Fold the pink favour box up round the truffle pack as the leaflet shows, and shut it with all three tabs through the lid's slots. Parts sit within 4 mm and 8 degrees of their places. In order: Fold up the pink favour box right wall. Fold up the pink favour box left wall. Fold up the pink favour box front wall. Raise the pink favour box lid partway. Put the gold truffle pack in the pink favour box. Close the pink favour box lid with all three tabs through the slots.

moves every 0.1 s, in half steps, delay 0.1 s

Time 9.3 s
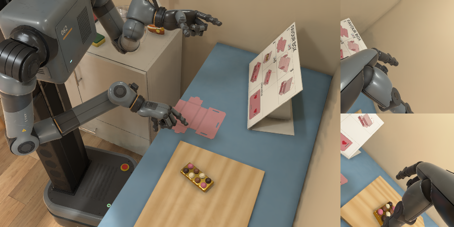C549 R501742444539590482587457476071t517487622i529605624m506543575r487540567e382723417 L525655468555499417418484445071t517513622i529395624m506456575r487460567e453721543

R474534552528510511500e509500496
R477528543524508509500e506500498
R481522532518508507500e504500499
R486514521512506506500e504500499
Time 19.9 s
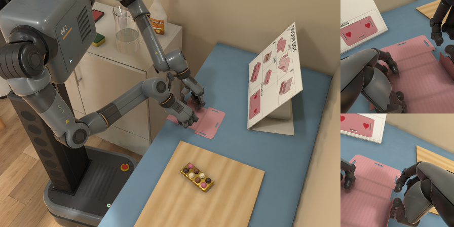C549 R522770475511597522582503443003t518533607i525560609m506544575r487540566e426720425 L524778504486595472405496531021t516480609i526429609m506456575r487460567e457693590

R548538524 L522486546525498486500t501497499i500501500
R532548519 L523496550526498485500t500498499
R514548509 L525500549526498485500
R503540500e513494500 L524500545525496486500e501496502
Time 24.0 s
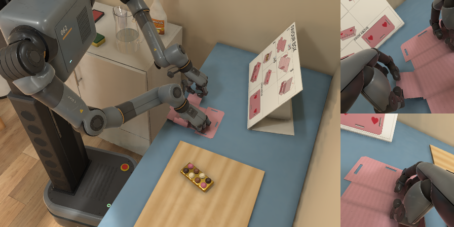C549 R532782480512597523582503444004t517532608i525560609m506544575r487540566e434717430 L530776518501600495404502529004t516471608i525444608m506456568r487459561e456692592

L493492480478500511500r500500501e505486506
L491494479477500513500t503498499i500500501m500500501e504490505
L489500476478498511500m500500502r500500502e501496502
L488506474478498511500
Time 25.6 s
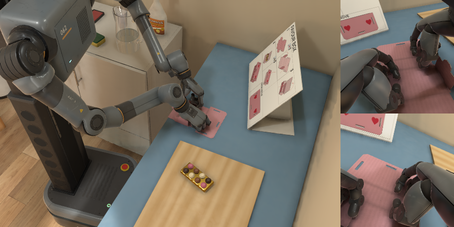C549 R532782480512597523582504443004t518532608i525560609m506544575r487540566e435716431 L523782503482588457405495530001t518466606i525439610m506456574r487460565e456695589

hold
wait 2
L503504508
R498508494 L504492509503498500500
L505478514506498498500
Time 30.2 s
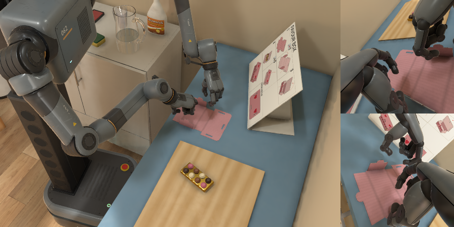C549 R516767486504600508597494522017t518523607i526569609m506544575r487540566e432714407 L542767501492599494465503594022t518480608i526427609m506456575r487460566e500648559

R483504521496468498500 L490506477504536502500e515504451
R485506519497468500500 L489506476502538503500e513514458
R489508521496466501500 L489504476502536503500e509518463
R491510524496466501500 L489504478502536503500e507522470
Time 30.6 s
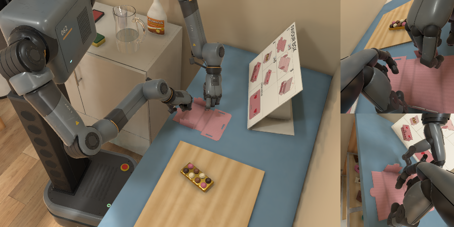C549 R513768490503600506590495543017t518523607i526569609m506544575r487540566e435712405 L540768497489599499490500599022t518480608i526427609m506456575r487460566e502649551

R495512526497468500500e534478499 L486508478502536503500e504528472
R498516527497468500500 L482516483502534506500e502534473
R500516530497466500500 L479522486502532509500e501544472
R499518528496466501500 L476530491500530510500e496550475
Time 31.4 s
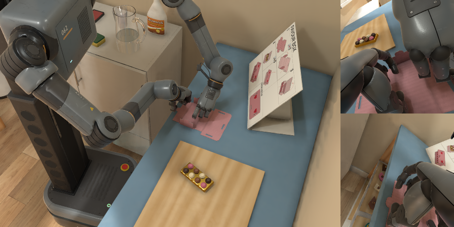C549 R512775501502600502562497579017t518523607i526569609m506544575r487540566e450701409 L532777492481598507533500595022t518480608i526427609m506456575r487460566e502665540

R500500500500500500500
R500500500
hold
R497514500 L504512502
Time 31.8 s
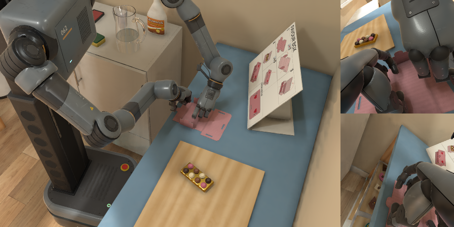C549 R512775501502600502561497579017t518523607i526569609m506544575r487540566e450701409 L531777492481598507533500594022t518480608i526427609m506456575r487460566e502665540

R494534499500498500500 L508528507500498500500e490538503
R493540500 L506534508e485550506
R497532500 L504528505
R499520498 L501518502
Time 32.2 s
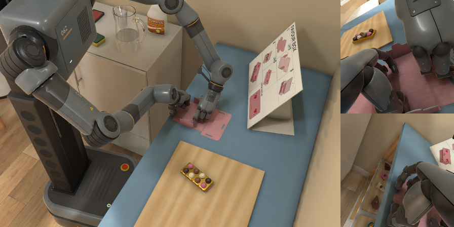C549 R511781501502600502561498579017t518523607i526569609m506544575r487540566e449703411 L533782493480598507532500595022t518480608i526427609m506456575r487460566e500672540

hold
Ri500501500 Lt499500501
Rt500500501 L500506500
hold
Ri500499500
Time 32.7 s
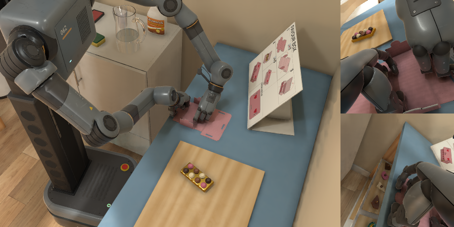C549 R511782501502600502561497579017t517523607i526569609m506544575r487540566e449704412 L533783494481598507532499595022t518480607i526427609m506456575r487460566e499674540

R502504499t500504501i500495500
R506504498 Lt498501501
Ri500495500
Rt500503500i500495500
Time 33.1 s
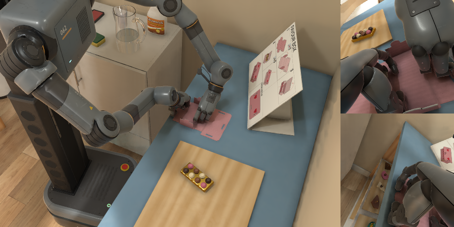C549 R512782501502600502561498579012t518526607i526565609m506544575r487540566e449704412 L533783493481598507532499595022t518480607i526427609m506456575r487460566e500674540

Ri500495500 Lt498501502
Rt500503500i500495500
Rt500503500i500501500
Rt500499500i500499499
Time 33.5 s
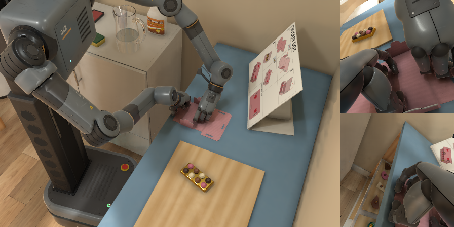C549 R512782501502600502561497579008t518528607i525561609m506544575r487540566e449704412 L533783493481598507532499595022t518480607i526427609m506456575r487460566e500674540

Rt500501500i500497499m500500499r500500499
Rt500502499i500495498m500500497r500500497
hold
Rm500500497r500500497
Rm500500497r500500497 Lt497502502
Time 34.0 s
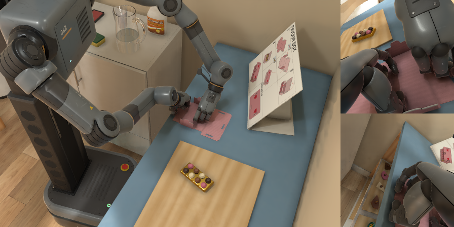C549 R512782501502600502561497579007t518529607i525561609m506544572r487540564e449704412 L533783493481598507532499595022t518480607i526427609m506456575r487460566e500674540

Rm500500497r500500497
hold
Rm500500497r500501497
hold
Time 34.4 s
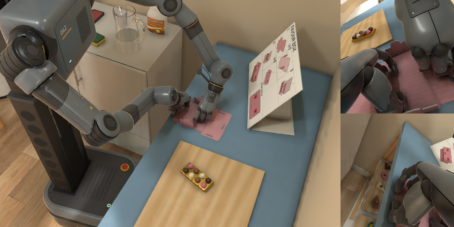C549 R512782501502600502561497579007t518529607i525561609m506544569r487540561e449704412 L533783493481598507532499595022t517480608i526427609m506456575r487460566e500674540

hold
R502498499m500501498r500501499
R500490500
R502482499t500501500i500496499m500500499
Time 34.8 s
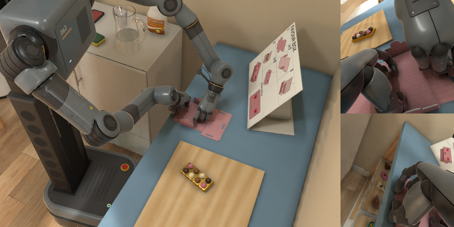C549 R512782501502600502561497579007t517529607i525561609m506545566r487542558e449704412 L533783493481598507532499595022t517480608i526427609m506456575r487460566e500674540

R503480498i500497499m500499501r500500501
R505480496t500501500m500499502r500499502
R508480497t500501501i500503501m500499505r500499505
R510482497498500497500t500502501m500500506r500499506
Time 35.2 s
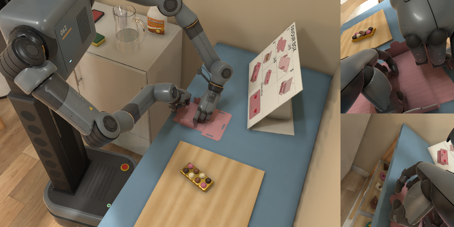C549 R512777500502600502561497579004t518531607i525558608m506544568r487541560e450702409 L533783493481598507532499595022t517480608i526427609m506456575r487460566e500674540

R510484497494500489500i500502501m500501506r500500506 Lt498503501
R514486495491500484500m500500505r500499504
R517488492489500478500 Lt498503502
R518490491486500475500m500500501
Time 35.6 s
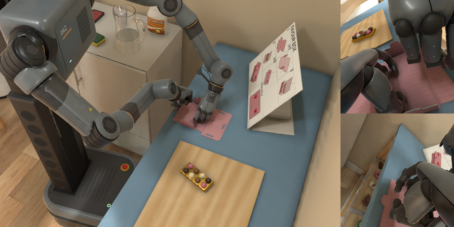C549 R515773499514599495560495580004t518532608i525560609m506543575r487540567e448703409 L533783493481598507532499595023t517481607i526427609m506456575r487460566e500674540

R520494490487500472500
R524500489487500472500
R526504488486500475500
R526506488486500475500
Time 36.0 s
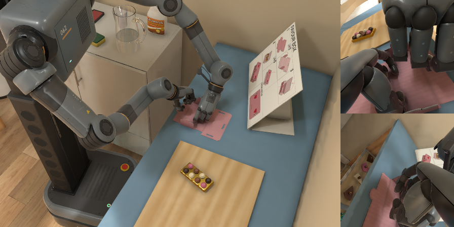C549 R520772496531594486559492580004t518532608i525560609m506544575r487540567e446706410 L533783493481598507532499595023t517481608i526427609m506456575r487460566e500674540

R524510489487500472500e487514512
R523516490488498474500
R518522491491498482500
R517528492494500489500
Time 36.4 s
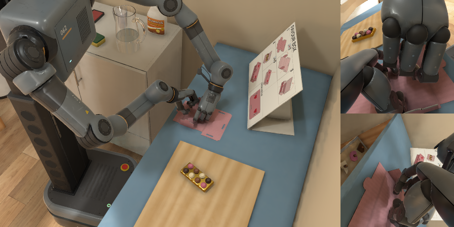C549 R526774493548585478557489581004t518532608i525560609m506544575r487540567e443709413 L533783493481598507532499595022t517481608i526427609m506456575r487460566e500674540

R514530495
R509524496
R505516496
R502508499
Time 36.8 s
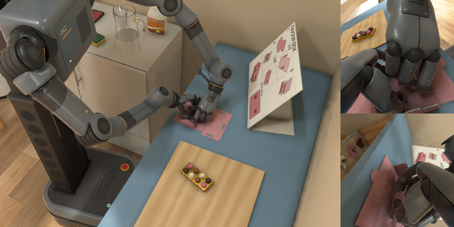C549 R528780492551583476557489581004t518532608i525560609m506544575r487540567e442711416 L533783493481598507532499595022t517481608i526427609m506456575r487460566e500674540

hold
R500492500501500502500
R497480502501500504500
R492470506506500511500
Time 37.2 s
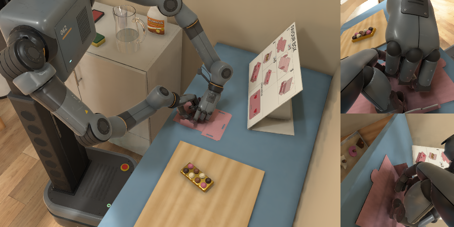C549 R528779492550583476557489581004t518532608i525560609m506544575r487540567e441711416 L533783493481598507532499595022t517481608i526427609m506456575r487460566e500674540

R484468509509500518500
R477470513512500526500
R469476516517500532500
R468480517517502532500 Lt499502501
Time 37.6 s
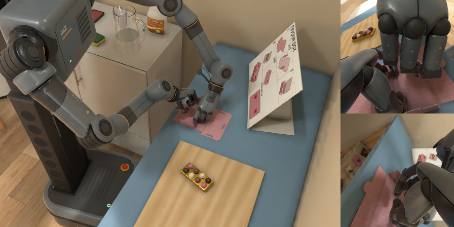C549 R521772495533593486559491580004t518532608i525560609m506544575r487540567e445706410 L533783493481598507532499595022t517481608i526427609m506456575r487460566e500674540

R472482516513502528500e522476486
R481488512507500520500e518482491
Re508492497
hold
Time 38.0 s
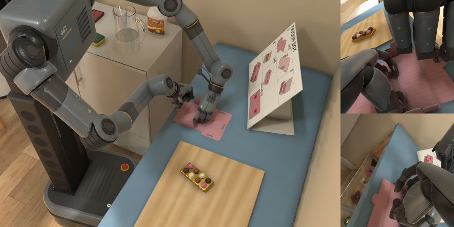C549 R516769498520598492560494580004t518532608i525560609m506544575r487540567e448703408 L533783493481598507532499595022t517481607i526427609m506456575r487460566e500674540

Lt498502502
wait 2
R503502500
R506502501
hold
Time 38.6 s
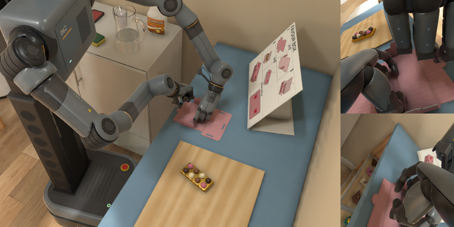C549 R517769498520598492560495580004t518532608i525560609m506544575r487540567e449703408 L533783493481598507532499595022t517481608i526427609m506456575r487460566e500674540

hold
R497508502505500506500t500499500i500501500
R491514504508498514500t500494500i501507500
R488518504508498517500t500491501i501509500
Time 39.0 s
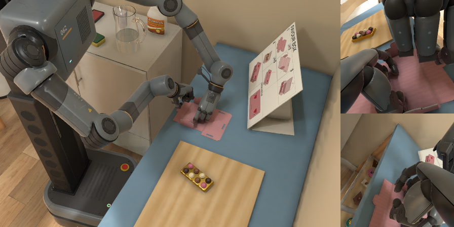C549 R516770499516598494560495580004t518531608i525561609m506544575r487540567e449703408 L533783493481598507532499595022t517480608i526427609m506456575r487460566e500674540

R489518506508500517500
R489516506508500517500t500496499
R491514504508498514500 Lt499502501
R494510502504500509500
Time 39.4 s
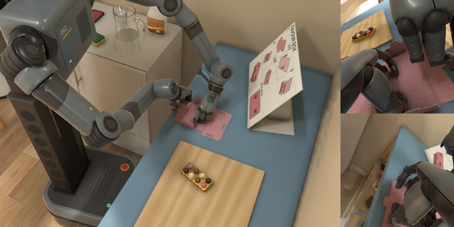C549 R513774500504600500560497580017t518523608i526569609m506544575r487540567e450701408 L533783493481598507532499595022t517480608i526427609m506456575r487460566e500674540

R500504500
hold
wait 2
Lt498501501
R498500501
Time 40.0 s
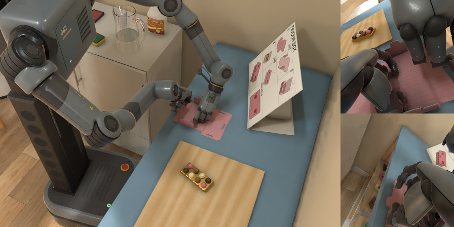C549 R512774500502600501560498580017t518523607i526569609m506544575r487540567e451701408 L533783493481598507532499595022t518481607i526427609m506456575r487460566e500674540

hold
hold
R502502499
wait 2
R498522501
R496542501
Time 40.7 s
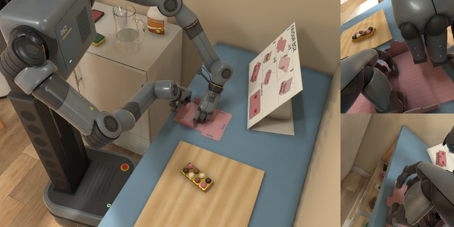C549 R512775500502600502560498580017t518523607i526569609m506544575r487540567e450702409 L533783493481598507532499595022t517480607i526427609m506456575r487460566e500674540

R497540502
R500528503
R500516500 Lt499501501
hold
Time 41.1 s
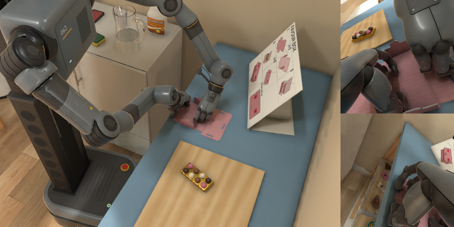C549 R511782501502600501560498580017t518523607i526569609m506544575r487540567e449704412 L533783493481598507532499595022t517480607i526427609m506456575r487460566e500674540

Rt500500501
hold
Rt500502501i500498500
R503506498t500504501i500495501
R505504496i500495500
R506504498i500495500
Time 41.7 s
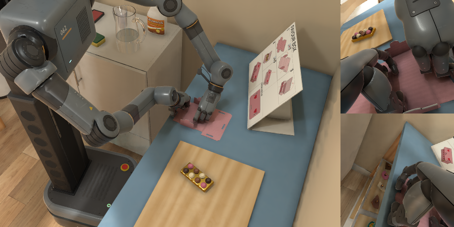C549 R511782501502600502560498580013t518525607i526566609m506544575r487540567e449704412 L533783493481598507532499595022t517480607i526427609m506456575r487460566e500674540

Rt500503500i500495500
Ri499495500
Rt499503500i499495500
Rt499501500i500501500
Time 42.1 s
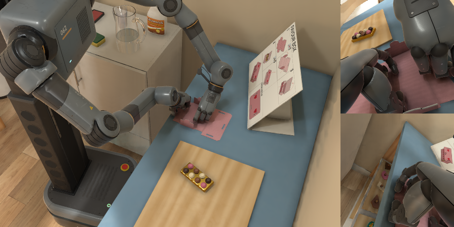C549 R512782501502600502560498580008t518528607i525561609m506544575r487540567e449704412 L533783493481598507532499595022t517480607i526427609m506456575r487460566e500674540

Ri500498499m500500499r500500499
Rt500502499i500497498m500500497r500500497
hold
Rt500503499i500495498m500500497r500500497
R502496499m500500497r500500497
R502488499m500500497r500500497
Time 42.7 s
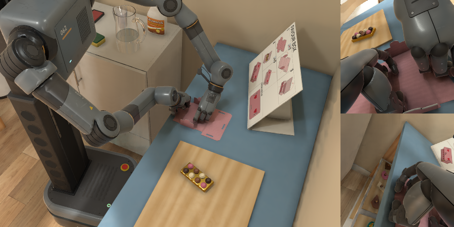C549 R512782500502600502560498580007t518529607i525561609m506544571r487540563e449704412 L533783493481598507532499595022t517480607i526427609m506456575r487460566e500674540

R502480499t500502499m500500497r500500497
R503478498i500497499m500500497r500501498
R506480498t500501500m500500499
R506482498t500501500r500501500
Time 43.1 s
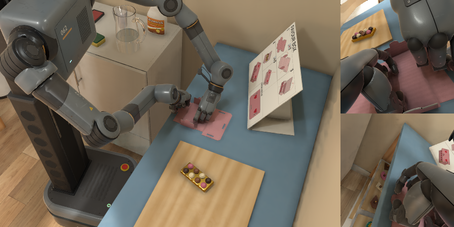C549 R512778500502600502560498580004t517530606i525557608m506544567r487541560e450702410 L533783493481598507532499595022t517480607i526427609m506456575r487460566e500674540

R508482497498498494500t500502501i500503501m500500506r500499506
R512482496493498488500
R515486494491500482500m500500506r500500506e496502498
R517488492490500477500
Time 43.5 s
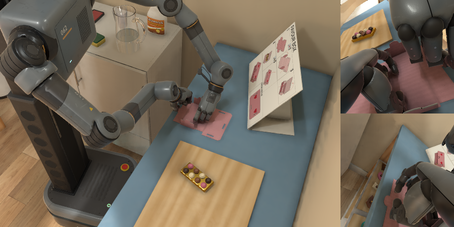C549 R515774499508600498559496580003t518532607i525560609m506544573r487540565e450702408 L533783493481598507532499595022t517480607i526427609m506456575r487460566e500674540

R518494491486500475500r500500501
R522496489484500472500
R524498489487500472500
R526504488488500474500
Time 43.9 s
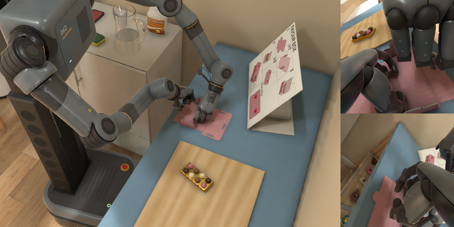C549 R519772496528595488558493581003t518532608i525560609m506544575r487540567e446705409 L533783493481598507532499595022t517480607i526427609m506456575r487460566e499674540

R526508488487500472500
R523512490487500472500
R520516493490500477500 Lt500501500
R518524491492500483500
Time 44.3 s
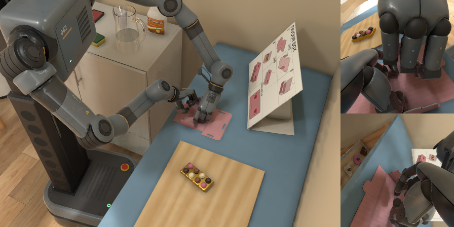C549 R525774494546586479557490582003t518532608i525560609m506544575r487540567e442709413 L533783493481598507532499595022t517480607i526427609m506456575r487460566e499674540

R514530492496500491500 Lt500501501
R509528496
R506522498
R504512499 Li500500501
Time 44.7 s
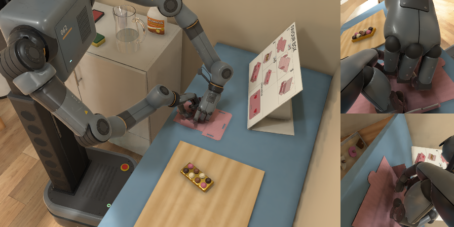C549 R528779492551583476556489582003t518532608i525560609m506544575r487540567e441711417 L533783493481598507532499595022t517481607i526427608m506456575r487460566e499675540

hold
R502500499 Li500499501
R498488501500500503500e510492487
R496476501502500506500e516486478
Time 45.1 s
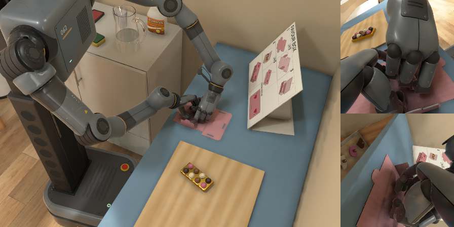C549 R528780492550583477556489582003t518532608i525560609m506544575r487540567e442711416 L533783493481598507532499595022t517481607i526427609m506456575r487460566e500675540

R489468506507500512500
R482466509511500522500
R472470516515500529500
R468478517514500532500
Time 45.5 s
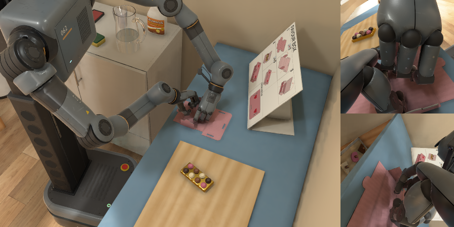C549 R525773494540590482557490581003t518532608i525560609m506544575r487540567e445707410 L533783493481598507532499595022t517480607i526427609m506456575r487460566e500675540

R468482517513500530500
R472484513512500526500
R484490509506500515500
R494496502502500506500
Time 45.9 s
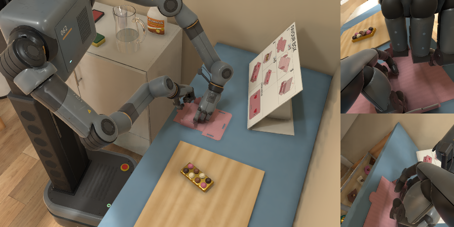C549 R518770497522597491559494581003t518532608i525560609m506544575r487540567e448703408 L533783493481598507532499595022t517480607i526427609m506456575r487460566e500675540

R500500500
hold
Li500498501
Lt499501501
R498504501502500503500t500494500i501506500
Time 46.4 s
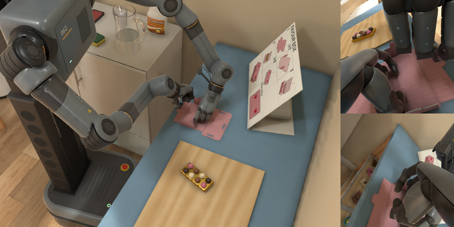C549 R517769498520598492559494581003t518532608i525560609m506544575r487540567e448703407 L533783493481598507532499595022t517480607i526427609m506456575r487460566e500675540

R494510505506500511500t500490501i501509500
R491516504506500515500
R489516506508498517500t500495500
R488516504508498517500
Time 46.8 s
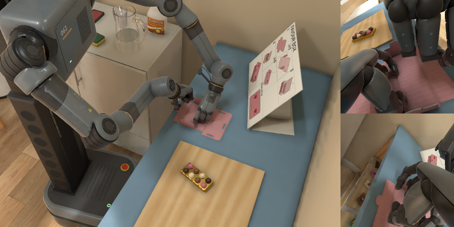C549 R515771499513599496559496581015t518524608i526568609m506544575r487540567e449702408 L533783493481598507532499595022t517480607i526427609m506456575r487460566e500675540

R488516504509500516500
R491512504507500512500
R497506502
hold
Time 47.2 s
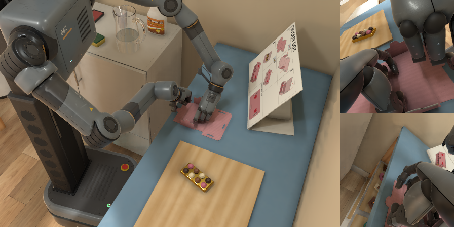C549 R512774500502600502559497581017t517523608i526569609m506544575r487540567e450701408 L533783493481598507532499595022t517480607i526427609m506456575r487460566e500674540

hold
hold
R497522500
R494540502 Lt499502501
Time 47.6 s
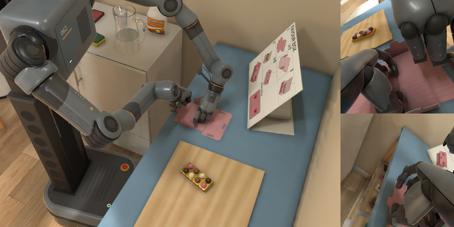C549 R512775500502600502559497581017t517523608i526569609m506544575r487540567e451701408 L533783493481598507532499595022t517480607i526427609m506456575r487460566e500675540

R495538504e496508515
R500526503e498504511
R502514499
hold
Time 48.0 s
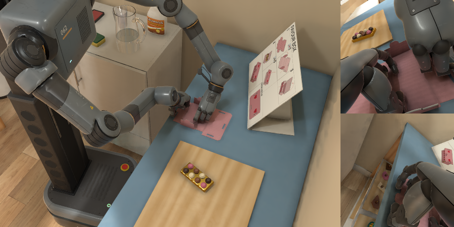C549 R511782500502600502559498581017t518523607i526569609m506544575r487540567e449703411 L533783493481598507532499595022t517481607i526427609m506456575r487460566e499675540

R500504500
hold
Rt500502500i500497500
R503504498t500505500i500495500
R505502496 Lt499502501
Ri500495500 Lt499503500
